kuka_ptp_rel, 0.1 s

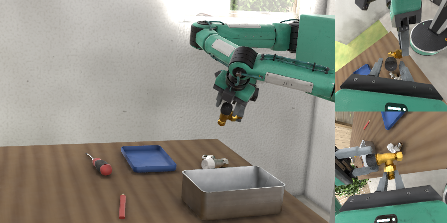R joints 90 15 -99 106 -131 49 -49, 573 153 143, 45 57 -68, -19 -68 -70, 20. L joints 78 44 -73 85 117 -82 -104, 630 170 176, -18 -62 -77, -64 67 -39, 48. Torso joints 636. Camera 1487 1618 558, -40 -88 -24, -91 40 6

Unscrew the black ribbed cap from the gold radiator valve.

R: GRIP(0.0)
L: PTP_REL {A1 -0.49, A2 -0.09, A3 0.84, A4 -0.03, A5 -0.33, A6 -0.58, A7 -6.54}
